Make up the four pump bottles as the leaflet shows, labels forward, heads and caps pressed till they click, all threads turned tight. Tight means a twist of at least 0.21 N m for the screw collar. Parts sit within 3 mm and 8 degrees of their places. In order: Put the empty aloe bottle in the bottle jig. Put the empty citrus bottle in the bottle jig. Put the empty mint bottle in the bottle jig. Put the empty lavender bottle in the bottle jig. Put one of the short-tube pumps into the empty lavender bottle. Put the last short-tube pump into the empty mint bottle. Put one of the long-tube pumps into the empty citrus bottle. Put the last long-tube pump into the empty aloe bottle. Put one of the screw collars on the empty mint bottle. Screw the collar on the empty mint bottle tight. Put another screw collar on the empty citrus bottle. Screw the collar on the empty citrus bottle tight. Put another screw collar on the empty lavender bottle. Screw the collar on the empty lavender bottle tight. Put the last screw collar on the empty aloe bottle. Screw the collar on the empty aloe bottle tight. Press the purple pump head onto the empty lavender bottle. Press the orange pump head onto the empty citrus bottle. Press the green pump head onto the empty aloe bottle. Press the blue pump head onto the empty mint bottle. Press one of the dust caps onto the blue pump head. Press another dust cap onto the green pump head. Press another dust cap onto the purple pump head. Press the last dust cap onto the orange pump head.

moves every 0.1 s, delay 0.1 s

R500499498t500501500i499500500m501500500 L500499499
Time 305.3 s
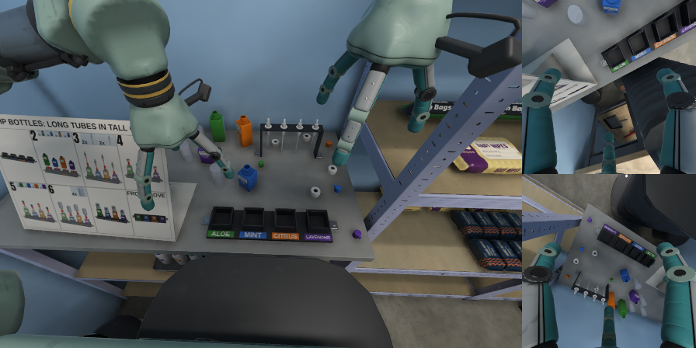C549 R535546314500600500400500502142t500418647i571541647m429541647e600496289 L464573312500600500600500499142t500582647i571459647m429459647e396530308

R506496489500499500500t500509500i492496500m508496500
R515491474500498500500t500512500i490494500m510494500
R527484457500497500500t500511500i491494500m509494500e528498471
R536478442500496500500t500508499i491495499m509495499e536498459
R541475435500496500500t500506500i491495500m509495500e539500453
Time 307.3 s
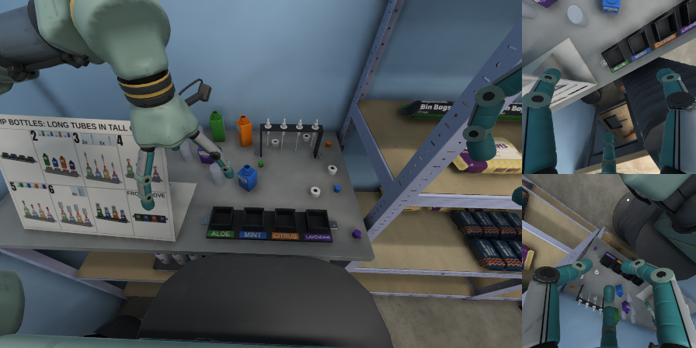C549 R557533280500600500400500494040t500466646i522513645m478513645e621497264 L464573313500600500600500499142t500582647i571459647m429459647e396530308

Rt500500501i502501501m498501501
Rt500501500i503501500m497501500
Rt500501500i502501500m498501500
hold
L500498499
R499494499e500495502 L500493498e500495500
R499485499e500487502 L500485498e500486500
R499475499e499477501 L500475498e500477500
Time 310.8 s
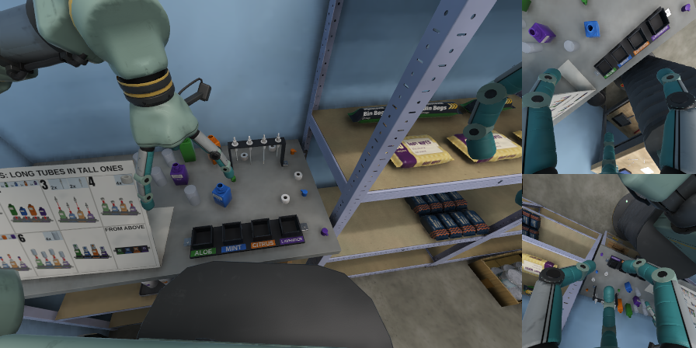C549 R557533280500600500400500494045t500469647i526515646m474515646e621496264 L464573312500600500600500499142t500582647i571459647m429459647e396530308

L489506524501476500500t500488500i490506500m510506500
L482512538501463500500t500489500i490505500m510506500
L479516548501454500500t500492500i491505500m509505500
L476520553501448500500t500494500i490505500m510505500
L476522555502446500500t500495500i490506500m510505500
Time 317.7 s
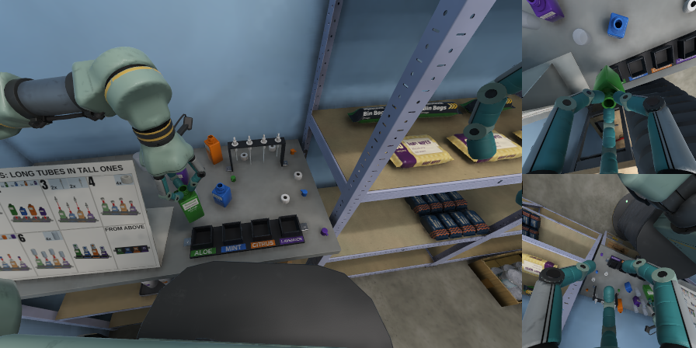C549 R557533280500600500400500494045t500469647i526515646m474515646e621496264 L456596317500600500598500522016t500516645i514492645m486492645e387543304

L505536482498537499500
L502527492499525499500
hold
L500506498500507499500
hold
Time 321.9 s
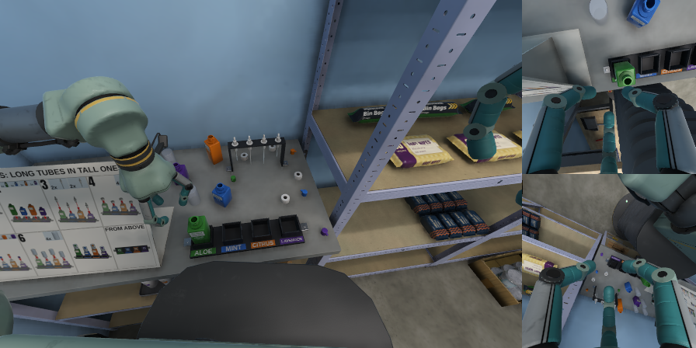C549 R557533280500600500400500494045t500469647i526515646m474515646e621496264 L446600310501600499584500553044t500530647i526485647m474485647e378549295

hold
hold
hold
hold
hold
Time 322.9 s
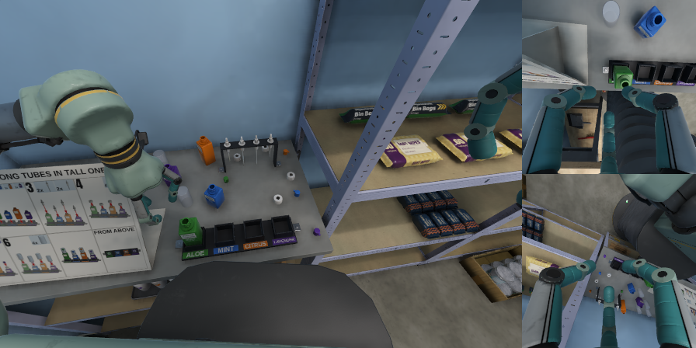C549 R558532281501600501400501494045t500469647i526515646m474515646e622497265 L444598310501600500574499567044t500530647i526485647m474485647e377548292

B509452478
B508461482
B505475488
B502488494
B503488494
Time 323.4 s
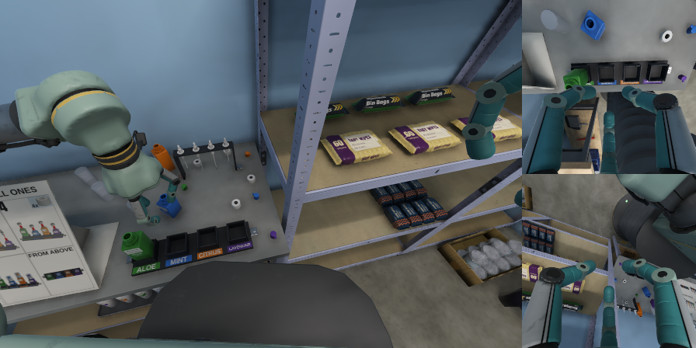C549 R555533280499600500400499494045t500469647i526515646m474515646e616496263 L441597309499600500574501567044t500530647i526485647m474485647e370548291

B508475488
B512460481
B514452478
B514451478
B512459481
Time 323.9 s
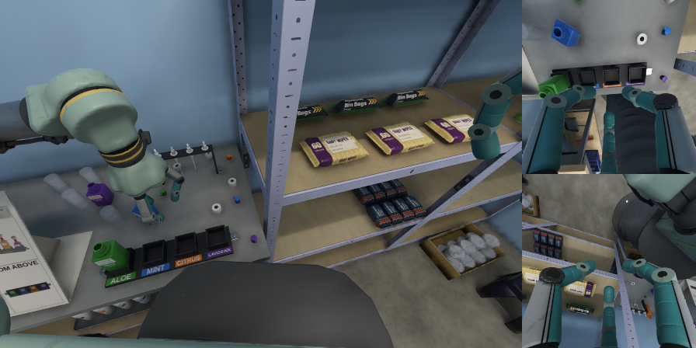C549 R559533281500600500400500494045t500469647i526515646m474515646e620498263 L445598310500600500574500567044t500530647i526485647m474485647e375548292

B507473487
L484500494500499498500
hold
hold
hold
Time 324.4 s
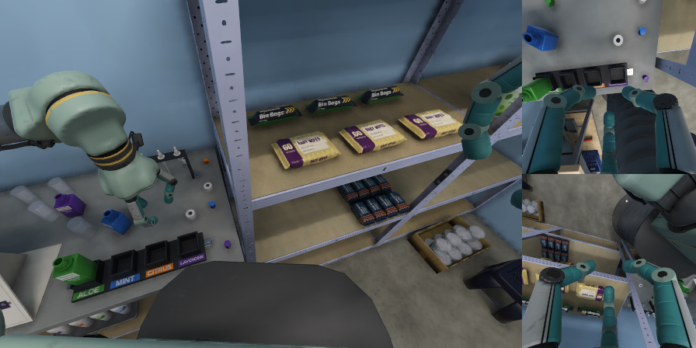C549 R555532280501600501400501494045t500469647i526515646m474515646e619495265 L441598309500600500573500568044t500530647i526485647m474485647e374548291

hold
hold
hold
hold
hold
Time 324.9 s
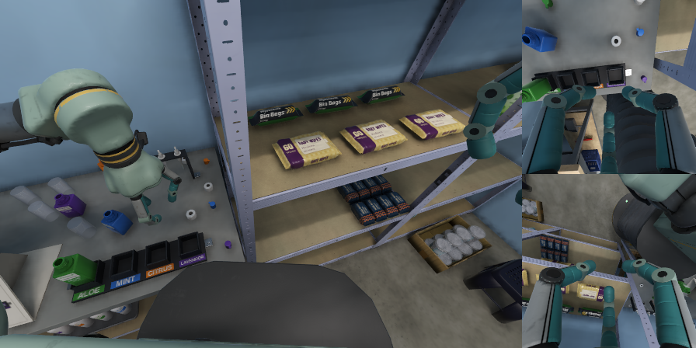C549 R557533280500600500400500494045t500469647i526515646m474515646e619497263 L442597309500600500574501568044t500530647i526485647m474485647e374548292

L496500498
hold
hold
hold
hold
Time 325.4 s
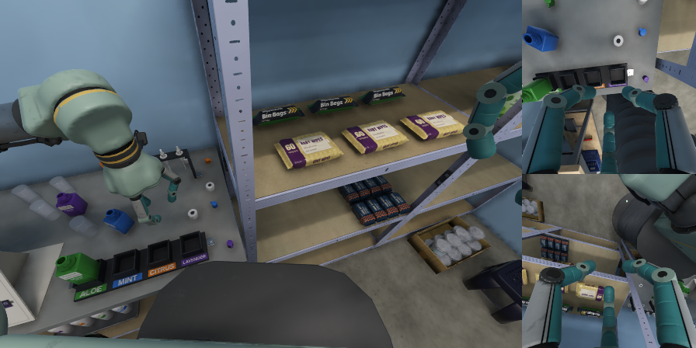C549 R557533280500600500400500494045t500469647i526515646m474515646e621496264 L443598309500600500574500568044t500530647i526485647m474485647e376548292

L492491505500494500500t500496500i496502500m503502500
L481486514500487500500t500492498i492505497m509505497
L465487528500479500500t500496500i498501500m503502500
L452494538500474500500t500492498i491505497m509505497
L444501545500471500500t500501500i501499501m498499501
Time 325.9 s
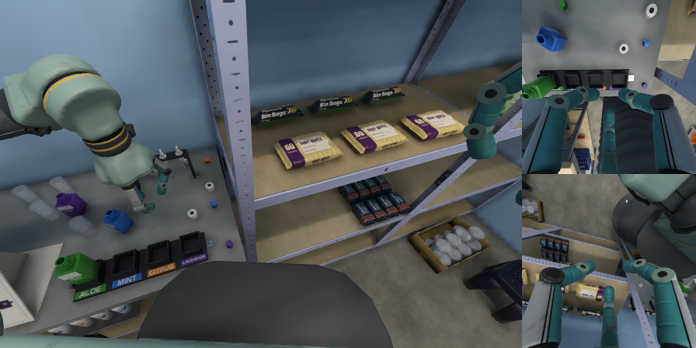C549 R557533280500600500400500494045t500469647i526515646m474515646e621496264 L436595315500600499563500577033t500525646i521488645m479488646e373547289

L440506548500469500500t500502500
L439509549501469501500t500504501i504498502
L438511549501469501500
L439512549501469501500
L439513550501469501500
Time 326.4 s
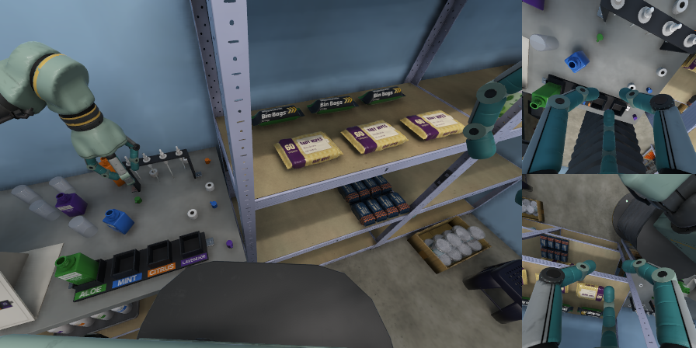C549 R557533280500600500400500494045t500469647i526515646m474515646e621496264 L413598333501600499528500596035t500526646i522487647m478487646e368548281

L439515549500469501500
L439515549500469501500
L440516549501469501500
L441516549501470501500
L444518547501471501500
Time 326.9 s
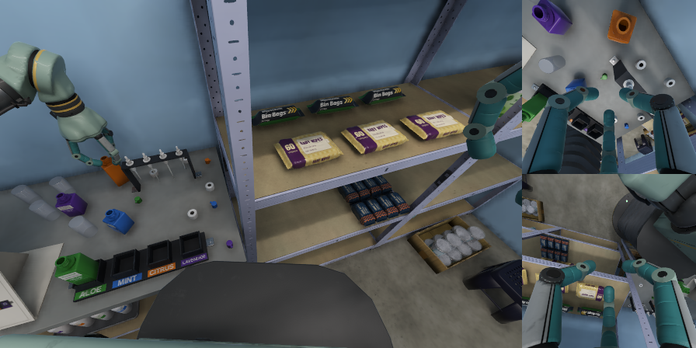C549 R557533280500600500400500494045t500469647i526515646m474515646e621496264 L389604352501600499486501599035t500526646i522487647m478487646e370551284

L449518543501473501500
L461520532501477502500
L474520521501481502500
L487515511
L495509505
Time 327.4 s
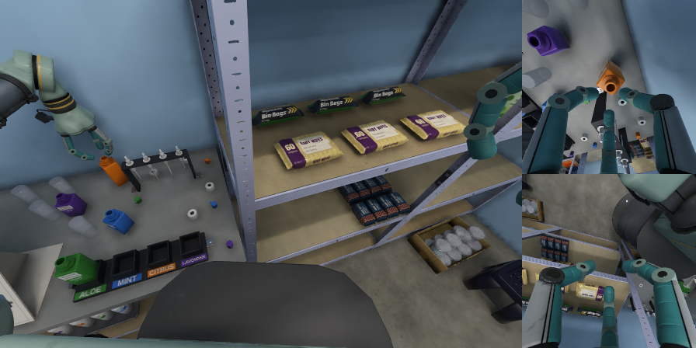C549 R557533280500600500400500494045t500469647i526515646m474515646e621496263 L372612365501600499455501589035t500526646i522487647m478487646e378553294

hold
L501500500500499500500
hold
hold
hold
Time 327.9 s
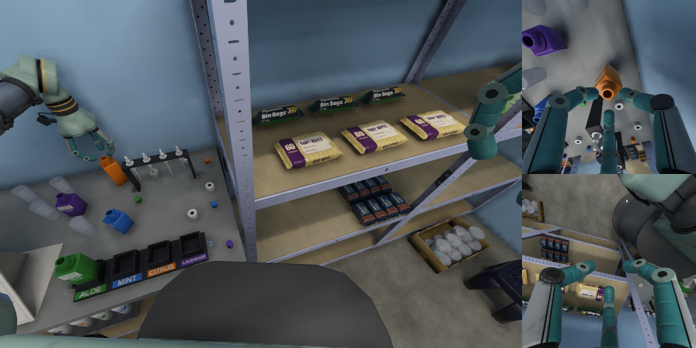C549 R557533280500600500400500494045t500469647i526515646m474515646e621496264 L371613367500600500452501588035t500526646i522487647m478487646e379555297

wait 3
L501497498
hold
L501497498
hold
hold
L500500497
L500502496i499500500
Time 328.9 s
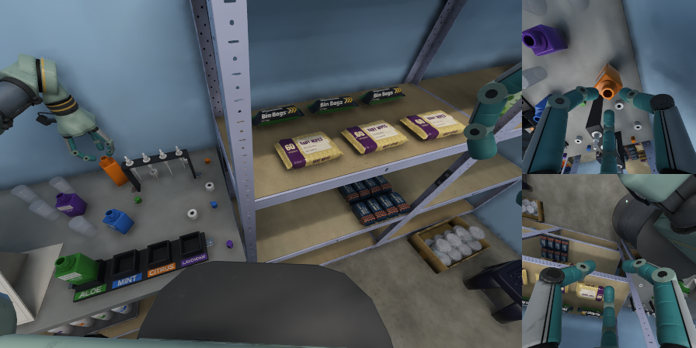C549 R557533280500600500400500494045t500469647i526515646m474515646e621496263 L371613366500600499452501588035t500526646i522487647m478487646e379555296

L500506495t500496499i494503498m505503499
L501510496t500498500i499501500m501501500
L501512497t500495498i493504497m506503497
L501512499t500498501i499501501m501500501
L501508499t500497501i497502501m502501501
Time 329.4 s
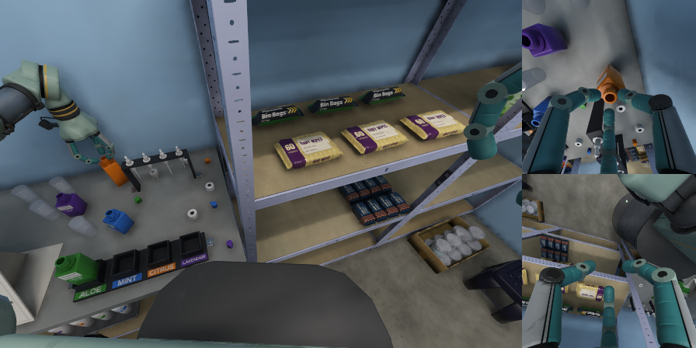C549 R557533280500600500400500494045t500469647i526515646m474515646e621496264 L371617366500600499452501588026t500522645i518490645m482490645e378556295

L501505499t500498501
Lt500495500i497502500m503502500
L501499499t500496498i495503498m504502498
L501493499t500487494i484509491m516509492
L501484499t500484492i480512488m520511489
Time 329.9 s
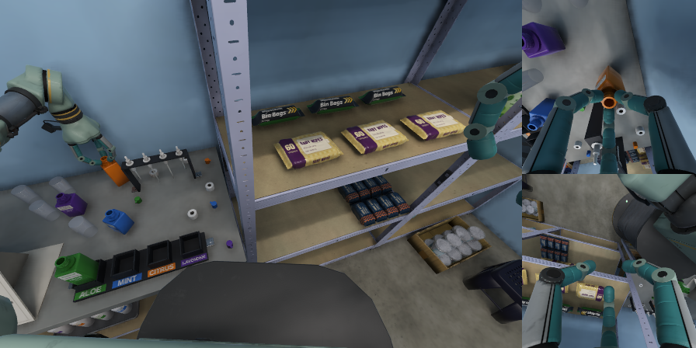C549 R557533280500600500400500494045t500469647i526515646m474515646e621496263 L371619366500600499452501588019t500518646i515492646m484491646e379558296

L501462499
L501440498t500488495i484509491m515509492
L504423496t500489495i485508491m513509492
L509416492i485508492
L520420483t500490495i486507493m512508493
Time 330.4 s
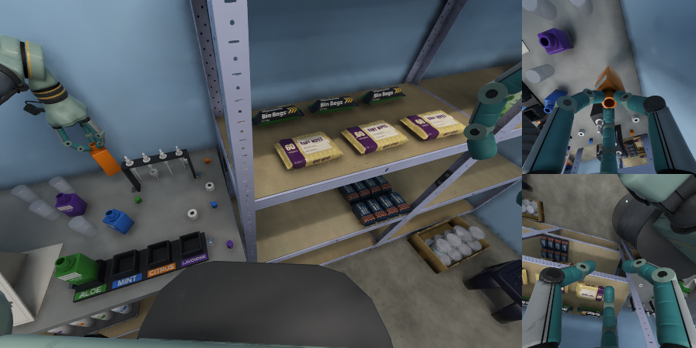C549 R557533280500600500400500494045t500469647i526515646m474515646e621496263 L371601365500600500452500588016t500516646i514493645m486492645e379550295

L533428473t500488494i485508491m514508492
L546444462t500487494i483509490m516509491
L555459454500500500500t500486493i482510489m517510490
L562475448
L565487446t500487493m516510490
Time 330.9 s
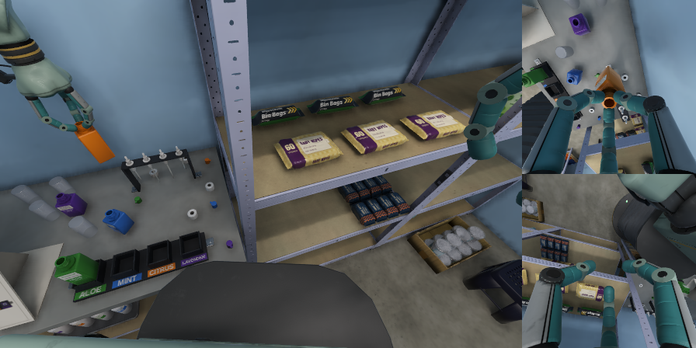C549 R557533280500600500400500494045t500469647i526515646m474515646e621496264 L386578355500600500452500588016t500516646i514492645m486492645e374537288

L564497446i483509490
L560504449
L551507457
L541507466
L527504477i482510489
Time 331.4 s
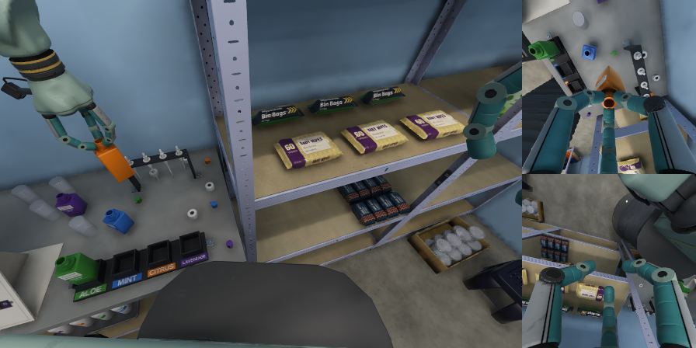C549 R557533280500600500400500494045t500469647i526515646m474515646e621496264 L408577337499600501452499588016t500516645i514492645m486492645e370539282

hold
L506500494t500491496i488507494m511507494
hold
hold
Lt500491496
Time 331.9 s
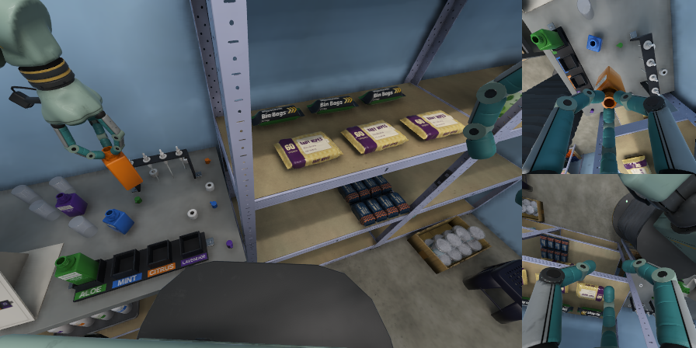C549 R557533280500600500400500494045t500469647i526515646m474515646e621496264 L413578333500600500452500588016t500516646i514492646m486492645e369541282

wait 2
Lt500492496i488506494m510507495
L501499499
hold
Li489506494
hold
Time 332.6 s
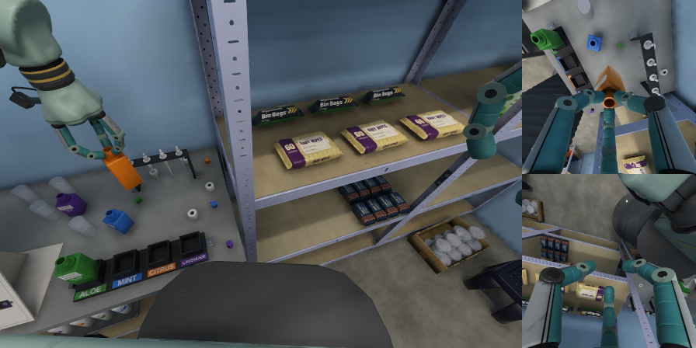C549 R557533280500600500400500494045t500469647i526515646m474515646e621496264 L414578333500600500452500588017t500517646i514492646m485492646e369541282

hold
B500500504
B500500517
L500499499 B500500534
B500500551
B500500562
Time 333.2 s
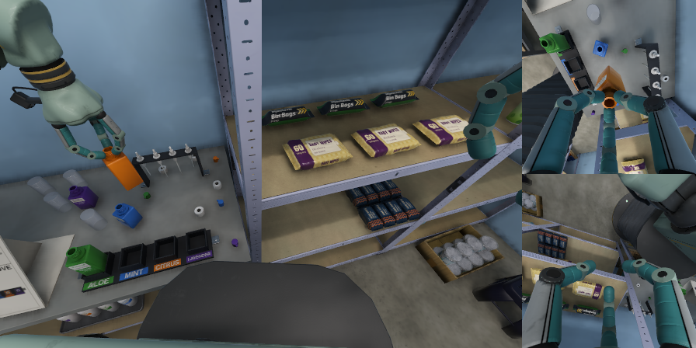C549 R557533280500600500400500494045t500469647i526515646m474515646e621496261 L414578333500600500452500588017t500517646i514492646m485492646e370541285

B500500568
B500500567
B500500560
B500500548
B500500533
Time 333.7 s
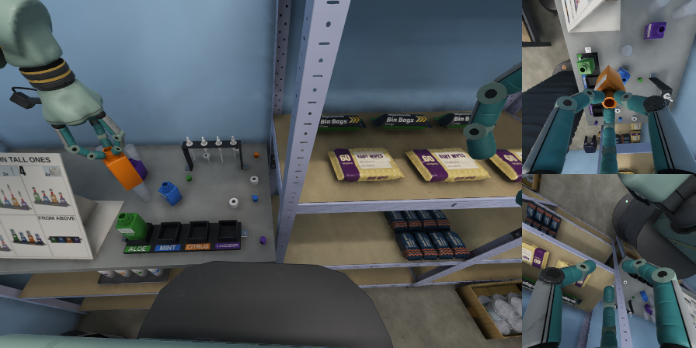C549 R557533280500600500400500494045t500469647i526515646m474515646e622496262 L414579333500600500452500588017t500517646i514492646m485492646e371541285

B500500515
hold
hold
Li490507494
hold
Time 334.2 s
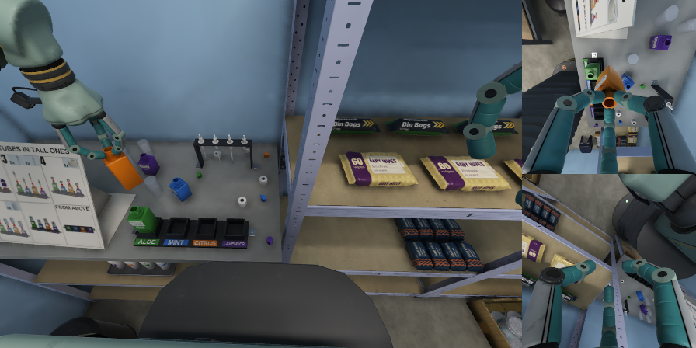C549 R557533280500600500400500494045t500469647i526515646m474515646e621496264 L414579333500600500452500588017t500517646i514492646m485492646e369541282

hold
L510494495500494500500
L523493491500488500500
L540502485500481500500
L554516481500476500500
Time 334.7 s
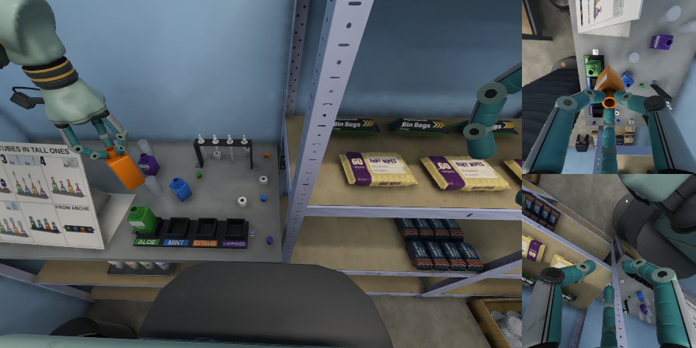C549 R557533280500600500400500494045t500469647i526515646m474515646e621496264 L417578332500600500446500584017t500517646i514493646m485492646e370541284

L561530478500474500500
L564538477500473500500t500490495i487507493m512507493
L564542476500472499500t500488495i486508492m514508492
L562544476500472499500t500487493i484509490m516510490
L559544477500472499500
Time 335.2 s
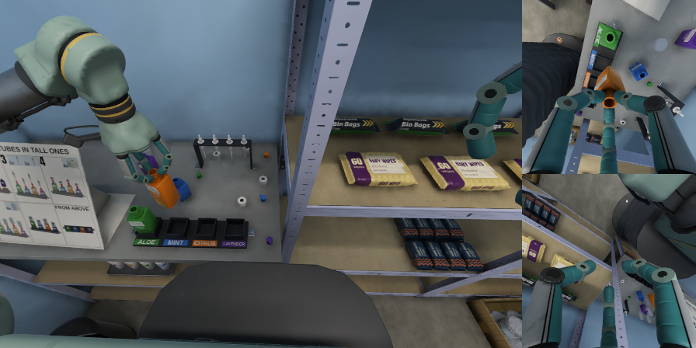C549 R557533280500600500400500494045t500469647i526515646m474515646e621496264 L440590324499600500421500561016t500517646i514493646m486492645e378550296

L554542479500474499500t500487494
L542538483500478499500t500487494i483510490m516510490e530535521
L528533488500483499500t500486493i482510489m517511489e521527512
L515522493500489500500t500488494i485508491m514509491
Lt500490496i489506494m511507494
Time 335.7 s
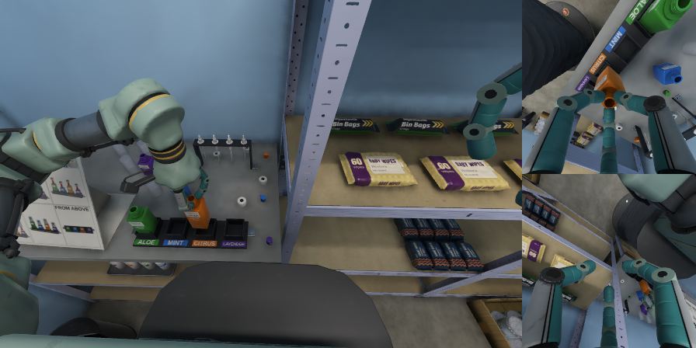C549 R557533280500600500400500494045t500469647i526515646m474515646e620496264 L458606318500600500406500535016t500517646i514493645m486492645e391565307

L502504498
hold
hold
hold
Lt500491496i490506495m510506495
hold
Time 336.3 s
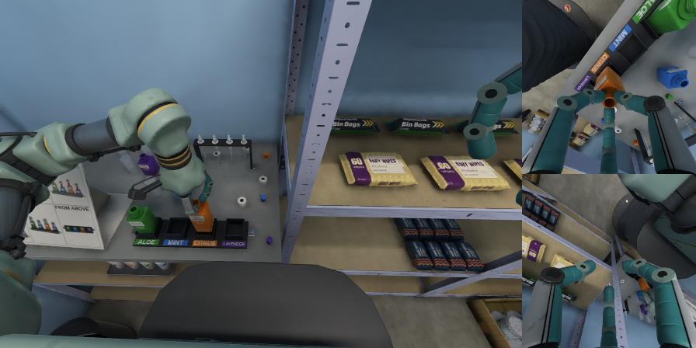C549 R557533280500600500400500494045t500469647i526515646m474515646e621496264 L459608318500600500405500531016t500517646i514493645m486492645e392567307

L499499499m509506495
Lt500492496
Li490505495
L499499499
hold
hold
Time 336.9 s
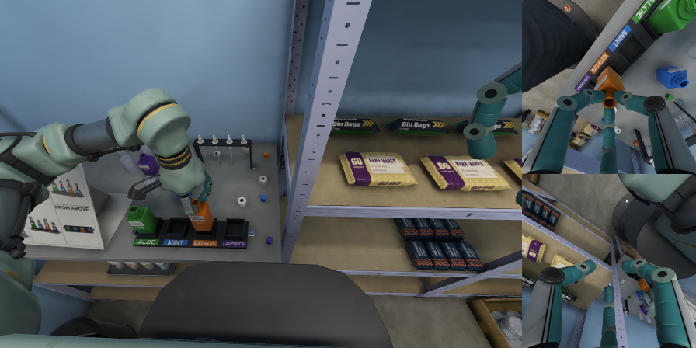C549 R557533280500600500400500494045t500469647i526515646m474515646e621496264 L459608318500600500405500531017t500517646i514493646m486492645e392567307

L499505498
L500512498
L500519498
L500522498
L499520499501500501500
L499516499
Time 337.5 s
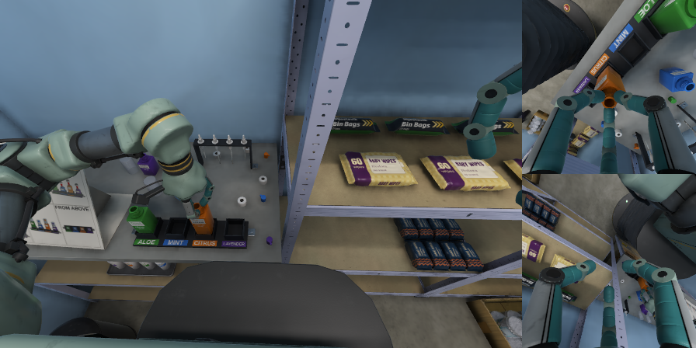C549 R557533280500600500400500494045t500469647i526515646m474515646e621496264 L459613318500600500405500531017t500517646i514493646m485492645e392570306

L500510498
hold
L500501498
hold
hold
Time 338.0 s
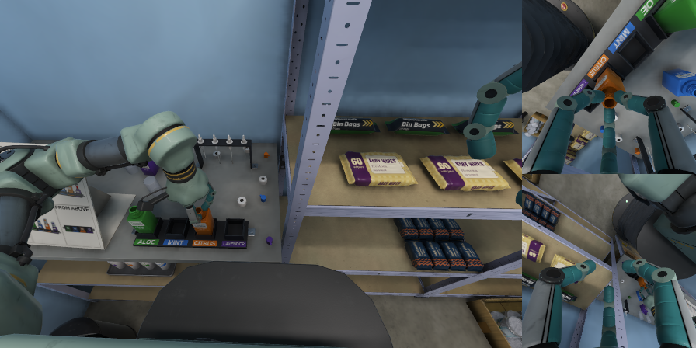C549 R557533280500600500400500494045t500469647i526515646m474515646e621496264 L458617318499600500405499531017t500517646i514493646m485492645e392573306

L500499499t500495498i495503497m505503497
L500498499t500501500i499500500m501500500
L500497499t500502500i501499500m499499500
Lt500503500i502499500m498499500
L500495499t500503500i503498500m497498500
L500493499t500507500i508495500m493496500
L500489499t500509500i510494500m491495500
L498483501500501500500t500503501i504497501m496498501
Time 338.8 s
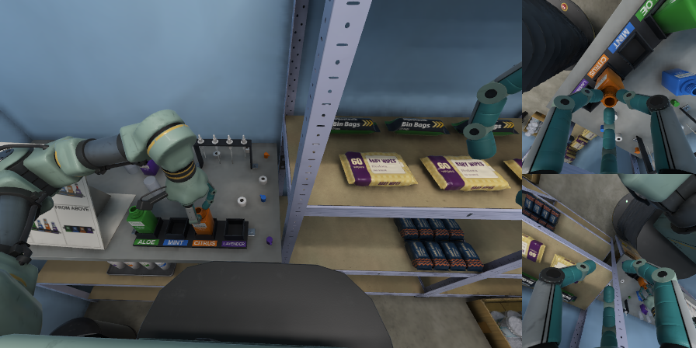C549 R557533280500600500400500494045t500469647i526515646m474515646e621496264 L459616318499600500405499531026t500522646i518490646m482490646e392572306

L492471509500509500500m499499501
L483462520500518500500t500499500
L471471535499526499500i499500500
L461488547499530499500
L454508556500532499500
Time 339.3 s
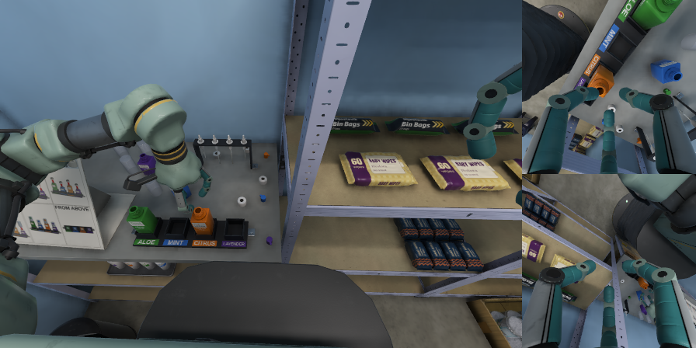C549 R557533280500600500400500494045t500469647i526515646m474515646e621496264 L455607323499600500411499545036t500526647i522487647m477487647e389563305

L451520559500532500500
L452527557501531500500
L457530551501529500500
L467531539501524500500
L478529525501519500500
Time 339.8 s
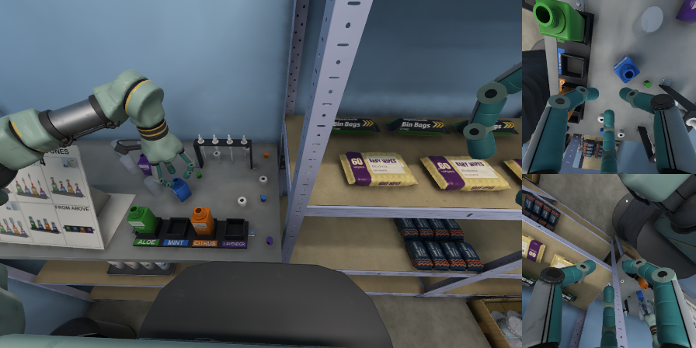C549 R557533280500600500400500494045t500469647i526515646m474515646e621496264 L437613344500600499436501577036t500526646i522487647m477487647e383560300

L488521513501513500500
hold
hold
hold
L500500499
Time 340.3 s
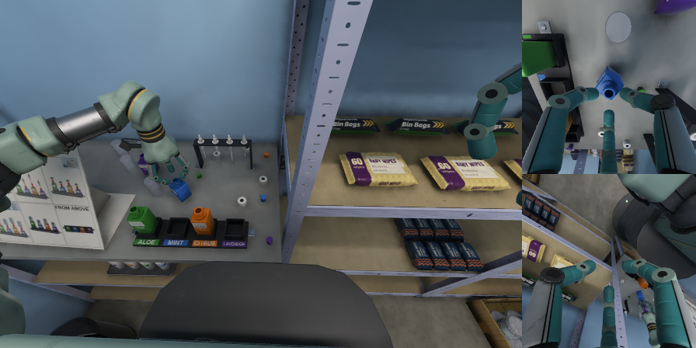C549 R557533280500600500400500494045t500469647i526515646m474515646e621496263 L431621351501600500451501587036t500526646i522487647m477487647e383562299

hold
hold
hold
L500505499t500498500i499501500m502501500
L500511499t500496499i494504498m506503498
L500515499t500498500i499501500m501501500
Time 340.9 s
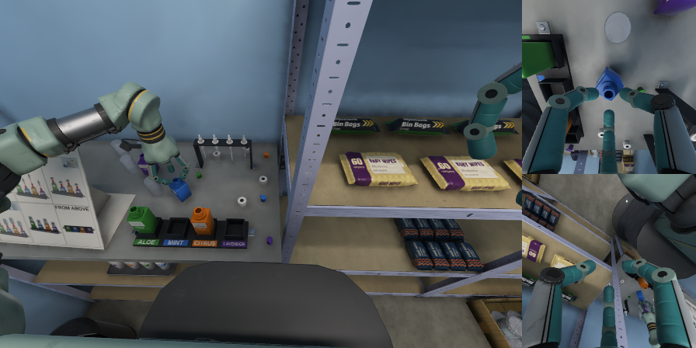C549 R557533280500600500400500494045t500469647i526515646m474515646e621496264 L431622351500600500451500587035t500526646i522487647m478487647e383563299

L500515499t500495498i493504497m507504497
L500511499t500498501i499501501m501501501
Lt500497501i497502501m503501501
L500503498t500498501m501501501
L500499498t500496500i497501500m503502500
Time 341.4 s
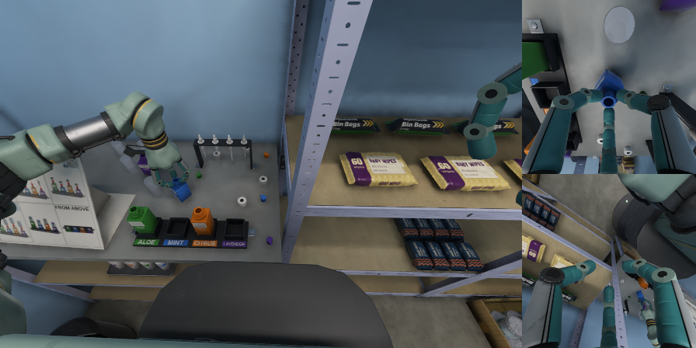C549 R557533280500600500400500494045t500469647i526515646m474515646e621496264 L431627351500600500451500587025t500521646i517490646m483490646e383566299

L500493499t500490496i487507494m512507494
L501486496500498500500t500481490i476514484m524513485
L503473483500488500500t500484492i480512487m520511488
L506463466500477500500t500487493i482510488m518510489
L509461448500468500500i482510489m517510490
